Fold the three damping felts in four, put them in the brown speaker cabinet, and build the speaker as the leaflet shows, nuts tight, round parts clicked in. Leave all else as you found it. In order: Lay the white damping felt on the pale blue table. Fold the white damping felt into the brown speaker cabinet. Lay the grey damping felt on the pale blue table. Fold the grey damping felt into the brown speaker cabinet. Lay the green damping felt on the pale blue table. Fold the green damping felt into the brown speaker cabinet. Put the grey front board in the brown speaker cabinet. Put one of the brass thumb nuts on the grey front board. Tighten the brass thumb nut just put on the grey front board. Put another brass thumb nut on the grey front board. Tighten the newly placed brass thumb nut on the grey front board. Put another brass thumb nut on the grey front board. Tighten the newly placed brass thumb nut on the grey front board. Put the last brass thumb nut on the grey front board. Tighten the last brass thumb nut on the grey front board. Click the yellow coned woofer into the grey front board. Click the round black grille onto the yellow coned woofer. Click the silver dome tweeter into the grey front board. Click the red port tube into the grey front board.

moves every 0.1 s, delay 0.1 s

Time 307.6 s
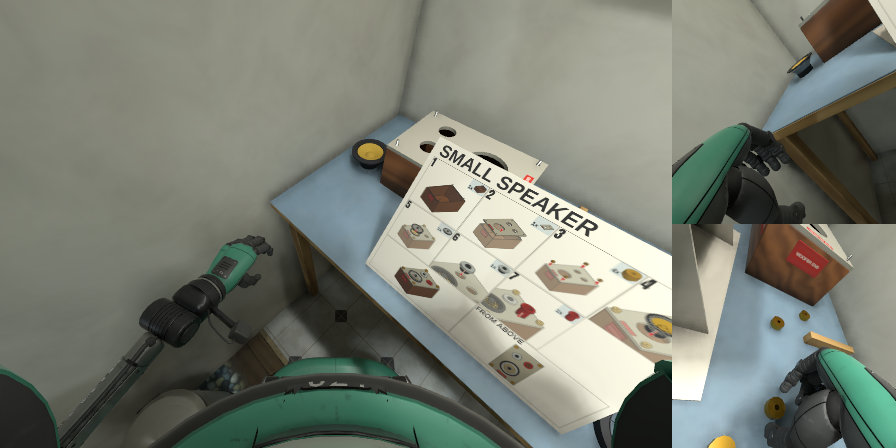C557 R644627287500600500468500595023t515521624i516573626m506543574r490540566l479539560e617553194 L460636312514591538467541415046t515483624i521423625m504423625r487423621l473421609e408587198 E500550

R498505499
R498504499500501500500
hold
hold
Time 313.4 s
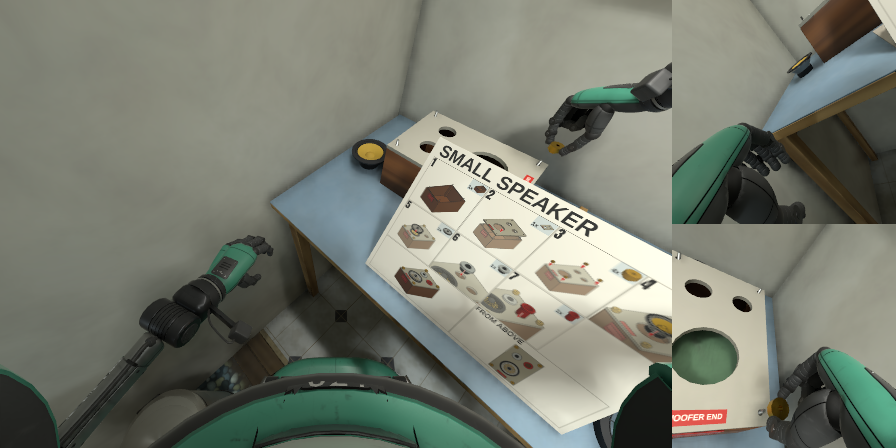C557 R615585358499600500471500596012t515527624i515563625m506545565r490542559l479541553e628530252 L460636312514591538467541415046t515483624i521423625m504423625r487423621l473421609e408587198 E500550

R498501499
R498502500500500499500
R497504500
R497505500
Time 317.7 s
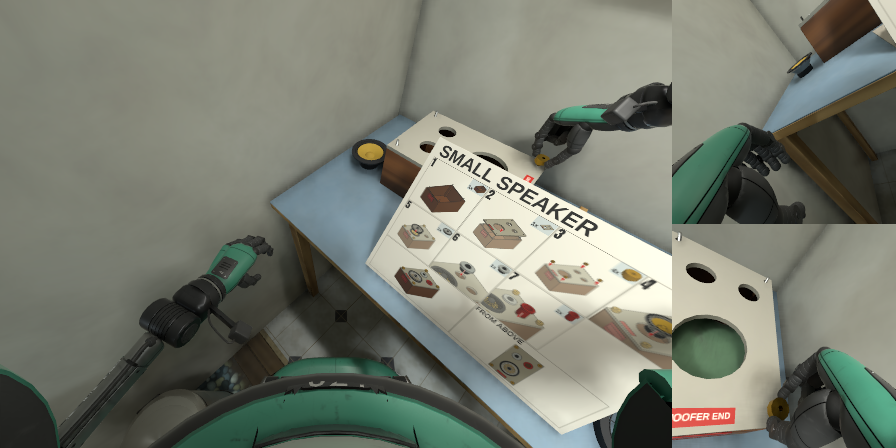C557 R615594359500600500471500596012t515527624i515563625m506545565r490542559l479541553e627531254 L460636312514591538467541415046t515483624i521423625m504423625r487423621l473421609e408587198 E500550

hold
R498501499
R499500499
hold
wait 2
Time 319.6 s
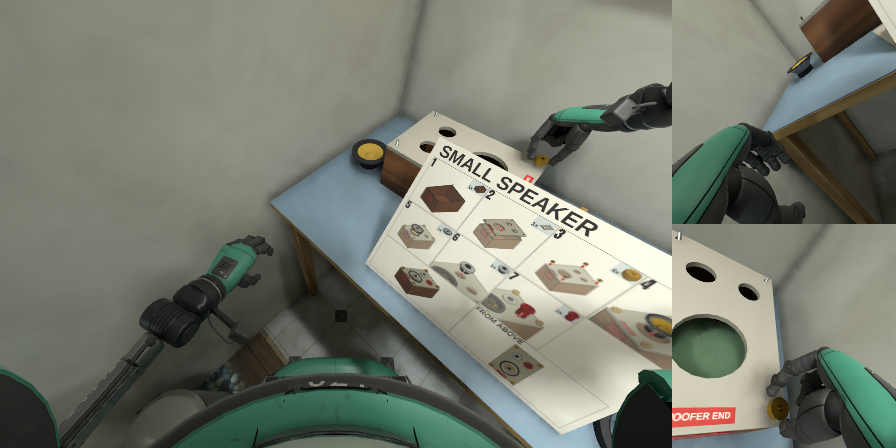C557 R615595359500600500471500596004t500532624i530557624m506544571r490541564l479540557e627531254 L460636312514591538467541415046t515483624i521423625m504423625r487423621l473421609e408587198 E500550

Rt510506500
Rt510507499i495494497m500500501
Rt511507498i495495497r500500501l500500501
Rt511508498i494495497
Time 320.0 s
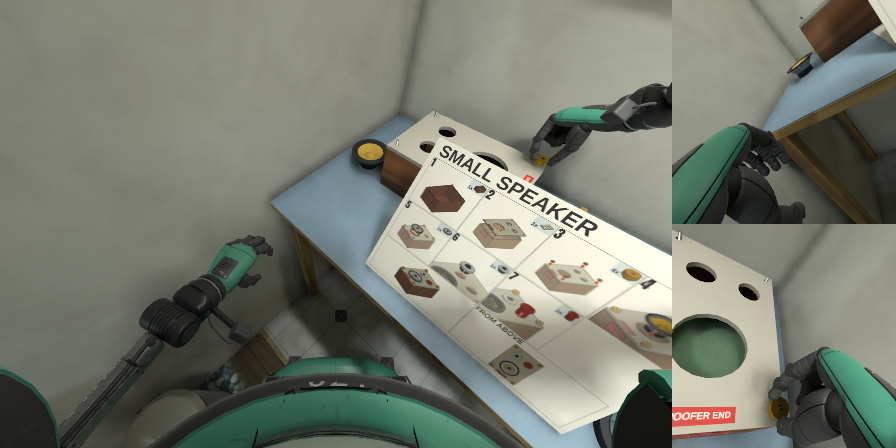C557 R615594359500600500471500596005t503531625i527556625m506544572r490541564l479540558e627531254 L460636312514591538467541415046t515483624i521423625m504423625r487423621l473421609e408587198 E500550

Rt512509497i494494497
Rt511510497i494492497
Rt510511497i495491497
Rt509511497
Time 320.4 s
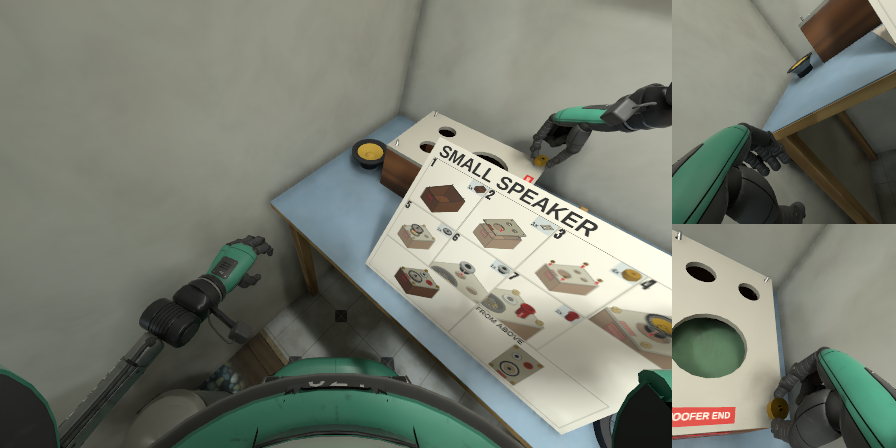C557 R615595359500600500471500596010t511528625i519561625m506544572r490541565l479540559e627531254 L460636312514591538467541415046t515483624i521423625m504423625r487423621l473421609e408587198 E500550

Rt504499500i498502500
Rt502496500i499504500
Rt502495500i499506500
Rt498496500i502504500
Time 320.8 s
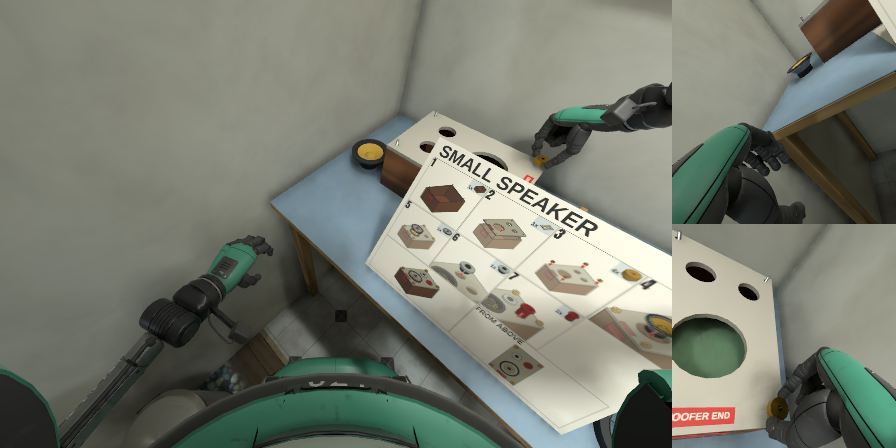C557 R615595359500600500471500596013t516526625i515564625m506544572r490541565l479540559e627531254 L460636312514591538467541415046t515483624i521423625m504423625r487423621l473421609e408587198 E500550

Rt491499500i508501500
Rt485504500i514496500
Rt484508500i514493500
Rt491509499i508492499
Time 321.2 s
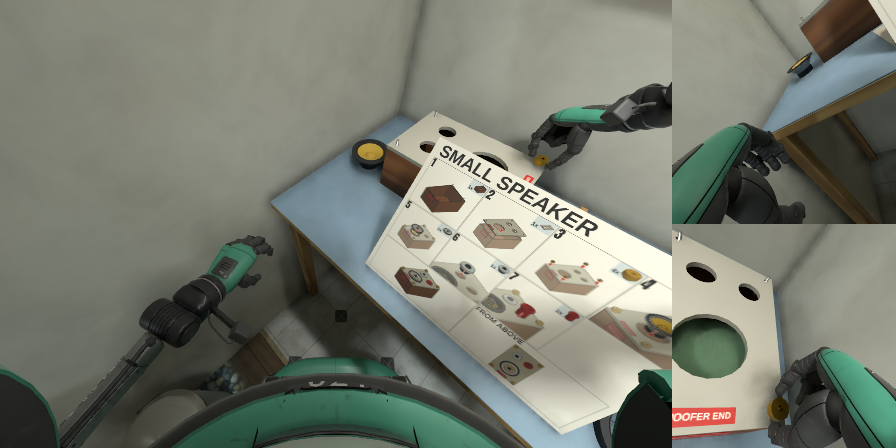C557 R615595359500600500471500596017t508523625i523566625m506544572r490541565l479540559e627531254 L460636312514591538467541415046t515483624i521423625m504423625r487423621l473421609e408587198 E500550

Rt501510499i500491498
Rt508511499i494489498
Rt509511499i493489497
Rt509506500i495494498
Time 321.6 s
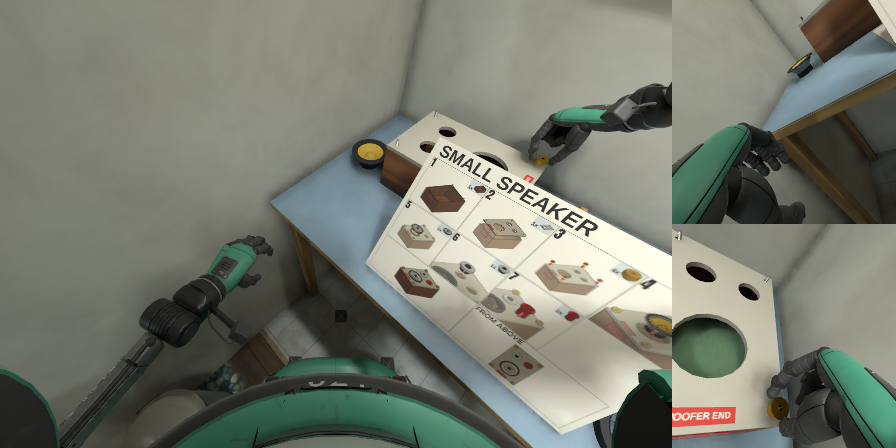C557 R615595359500600500471500596002t501533624i529555624m506544572r490541565l479540559e627531254 L460636312514591538467541415046t515483624i521423625m504423625r487423621l473421609e408587198 E500550

Rt510506499
Rt511506499i495495498
Rt512507498i495495497
Rt512507498i494494497
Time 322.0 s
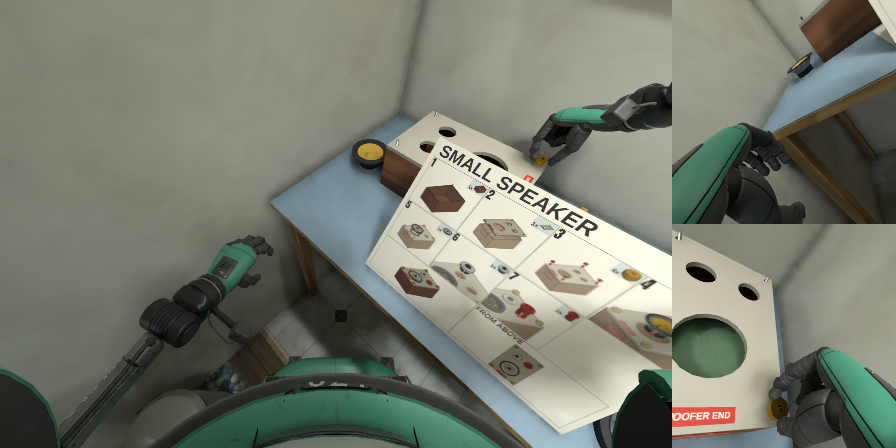C557 R615594359500600500471500596004t503531624i526557625m506544572r490541565l479540559e627531254 L460636312514591538467541415046t515483624i521423625m504423625r487423621l473421609e408587198 E500550

Rt512509497i494493496
Rt511510497i494492497
Rt510511497
Rt509511497
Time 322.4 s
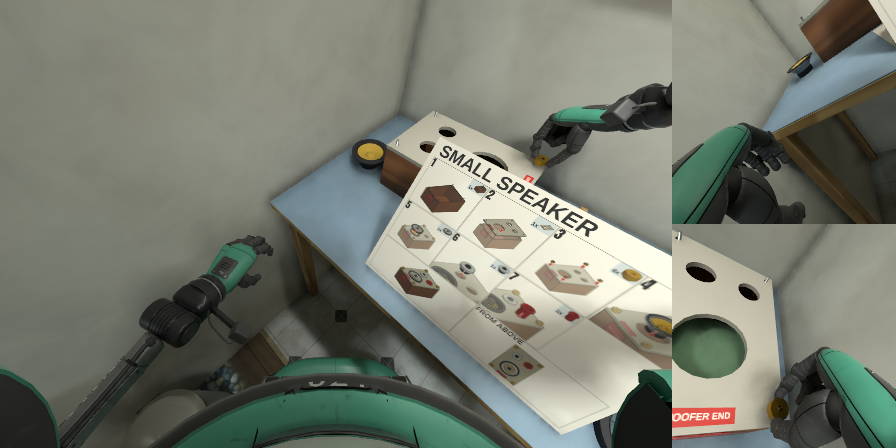C557 R615595359500600500471500596010t511528624i518561625m506544572r490541565l479540559e627531254 L460636312514591538467541415046t515483624i521423625m504423625r487423621l473421609e408587198 E500550

Rt504498500i499503500
Rt503495500i499505500
Rt500495500i499505500
Rt493497500i505503500
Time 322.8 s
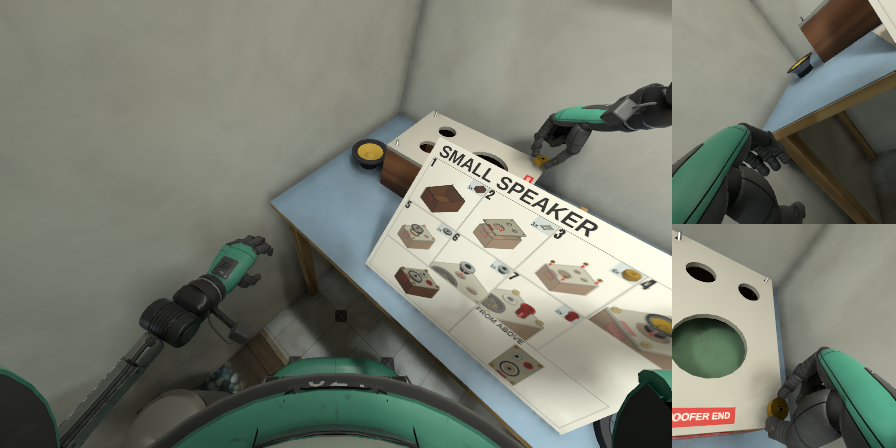C557 R615595359500600500471500596014t517526624i516565625m506544572r490541565l479540559e627531254 L460636312514591538467541415046t515483624i521423625m504423625r487423621l473421609e408587198 E500550

Rt487502500i512498500
Rt484506500i515494500
Rt489508500i511492500
Rt497509499i503492499
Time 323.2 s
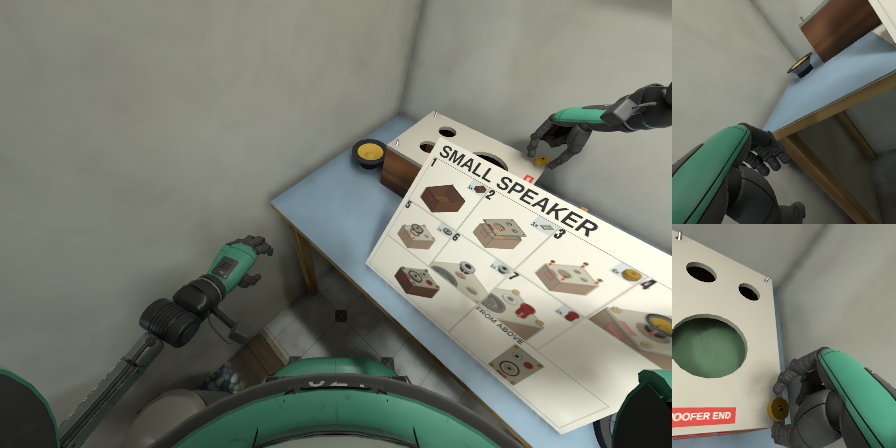C557 R615595359500600500471500596015t504525625i527565625m506544572r490541565l479540559e627531254 L460636312514591538467541415046t515483624i521423625m504423625r487423621l473421609e408587198 E500550

Rt505511499i496490498
Rt509511499i493488497
Rt510507500i495492498
Ri495494498
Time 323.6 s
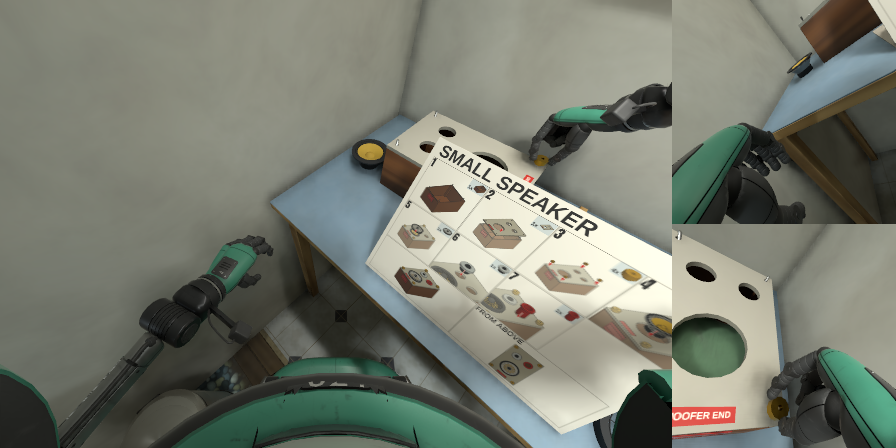C557 R615595359500600500471500596002t502533624i529556625m506544572r490541565l479540559e627531254 L460636312514591538467541415046t515483624i521423625m504423625r487423621l473421609e408587198 E500550

Rt510506499i495494497
Rt511507498i494494497
Rt512507498i494494497
Rt512508497i493493496
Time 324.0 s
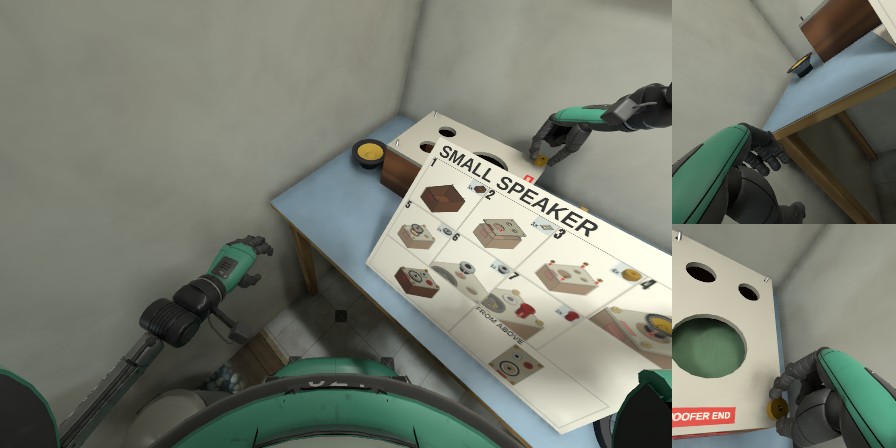C557 R615595359500600500471500596005t504531625i526558625m506544572r490541565l479540559e627531254 L460636312514591538467541415046t515483624i521423625m504423625r487423621l473421609e408587198 E500550

Rt512509497i494492496
Rt511511497i496491497
Ri498490497
Rt503499500i498502500
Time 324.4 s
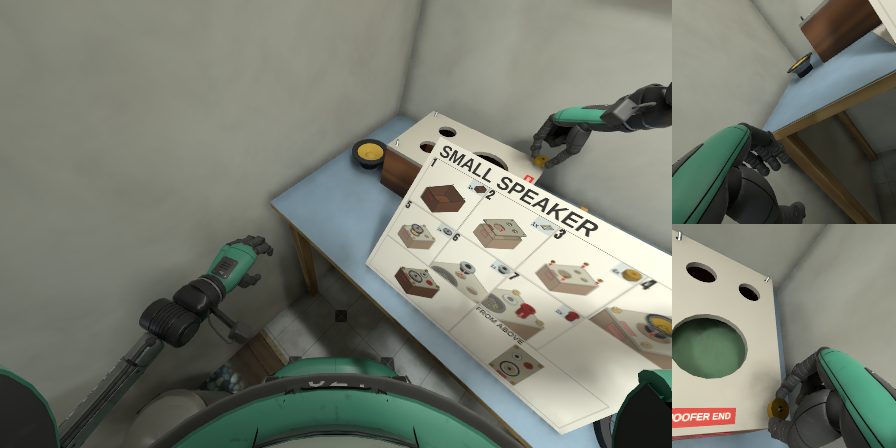C557 R615595359500600500471500596011t514527624i517562625m506544572r490541565l479540559e627531254 L460636312514591538467541415046t515483624i521423625m504423625r487423621l473421609e408587198 E500550

Rt501496500i498504500
Rt500495500i499505500
Rt496496500i503503500
Rt489500500i509500500
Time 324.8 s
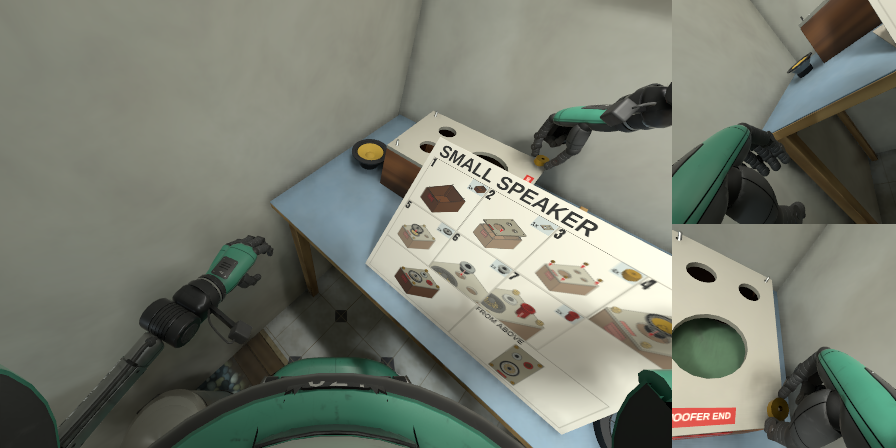C557 R615595359500600500471500596016t517524625i515566625m506544572r490541565l479540559e627531254 L460636312514591538467541415046t515483624i521423625m504423625r487423621l473421609e408587198 E500550

Rt484505500i514495500
Rt485508500i513493500
Rt494508499i507492499
Rt503510499i499491498
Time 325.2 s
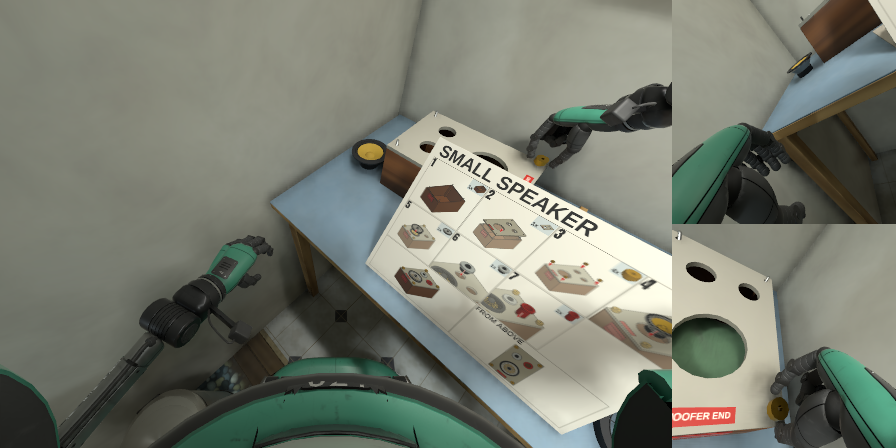C557 R615595359500600500471500596012t501527625i529563626m506544572r490541565l479540559e627531254 L460636312514591538467541415046t515483624i521423625m504423625r487423621l473421609e408587198 E500550

Rt509511499i494489497
Rt510508500i494491498
Ri495494498
Rt509507499
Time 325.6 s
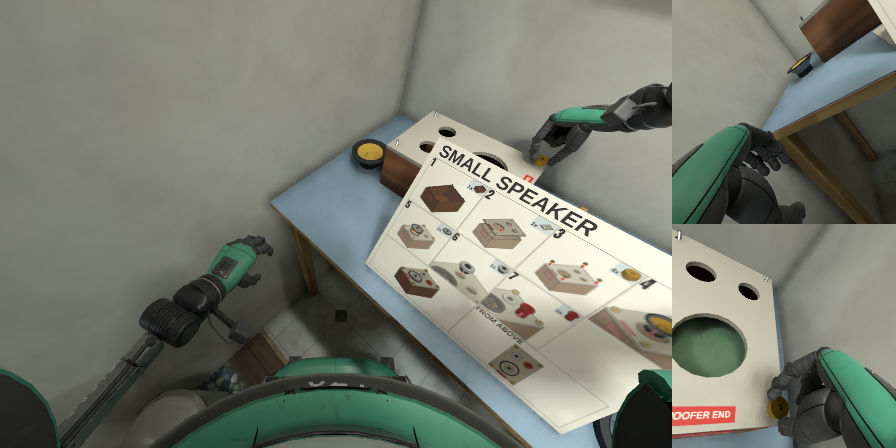C557 R615595359500600500471500596003t502532625i528555624m506544572r490541565l479540559e627531254 L460636312514591538467541415046t515483624i521423625m504423625r487423621l473421609e408587198 E500550

Rt510507498i495495497
Rt511507498i494495497
Rt512508497i493495497
Rt512509497i494493497
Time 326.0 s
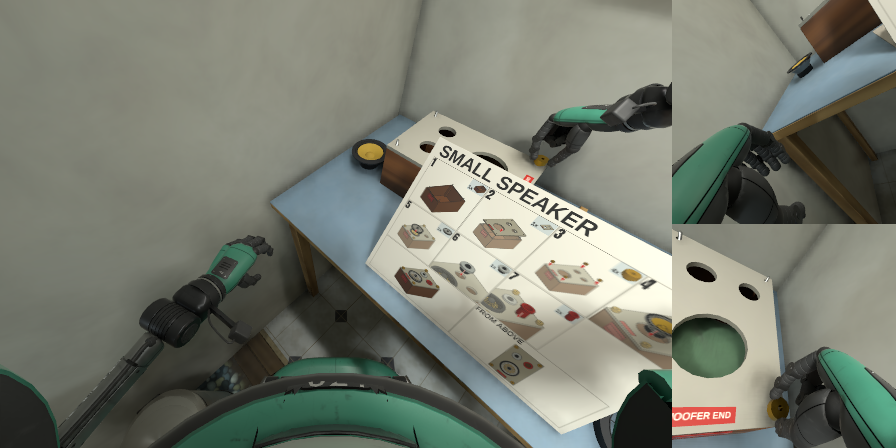C557 R615595359500600500471500596007t505529625i525558625m506544572r490541565l479540559e627531254 L460636312514591538467541415046t515483624i521423625m504423625r487423621l473421609e408587198 E500550

Rt511511497i495492497
Rt509512497
Rt504500500i497502500
Rt502497500i498504501
